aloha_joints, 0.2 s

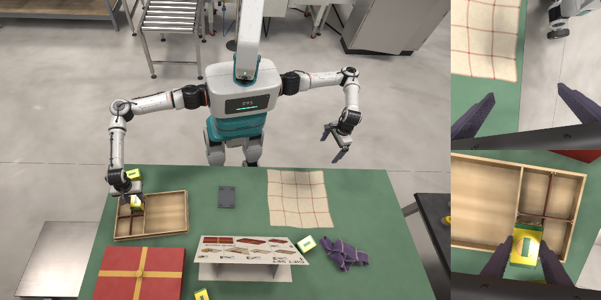R joints 99 90 -111 86 91 -77 1, 366 -586 886, 1 1 -100, -9 -100 -1, 51. L joints 114 94 -109 124 -89 95 -60, 320 420 973, 0 0 -100, -100 0 0, 128. Torso joints 387. Base. Camera 860 -267 2017, -52 13 -84, 21 98 2
[1.984, 1.638, -1.896, 2.157, -1.549, 1.655, -1.043, 1.00, 1.724, 1.562, -1.938, 1.504, 1.595, -1.349, 0.024, 0.40, 0.387, 0.000, 0.000, 0.000]

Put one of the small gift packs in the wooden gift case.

[1.984, 1.639, -1.896, 2.157, -1.549, 1.655, -1.043, 1.00, 1.681, 1.551, -1.960, 1.492, 1.606, -1.278, 0.021, 0.34, 0.387, 0.000, 0.000, 0.000]
